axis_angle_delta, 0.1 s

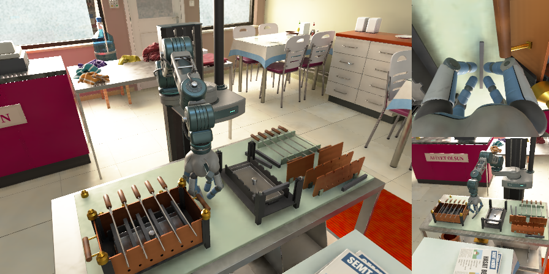R 561 -269 56, -1 0 -100, -86 -51 0, 27, tips 0 -23 157, 23 0 157, 0 23 157, -23 0 157. Base. Camera 1155 -561 623, -78 40 -49, 48 88 -3

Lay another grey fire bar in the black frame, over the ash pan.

position: 0.1 0.0 -2.1; rotation: -0.04 -0.15 -0.99 0.4; gripper: 2.8; thumb: 0.0 -0.1 0.1; index: 0.1 0.0 0.1; middle: 0.0 0.1 0.1; ring: -0.2 0.0 0.1
base: 0.0 0.0 0.0
